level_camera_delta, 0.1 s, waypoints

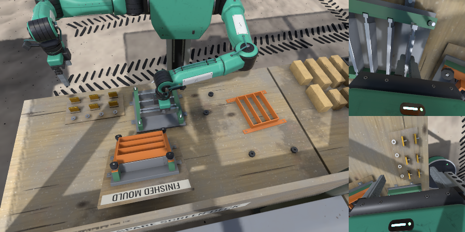R -445 675 646, 0 100 0, -19 0 98, 110. L -42 865 583, -4 100 -1, 20 0 -98, 10. Base. Camera 953, 1 84 54, 100 -1 0

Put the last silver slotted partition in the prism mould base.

R501500500 L501506500500500500490 B500500500
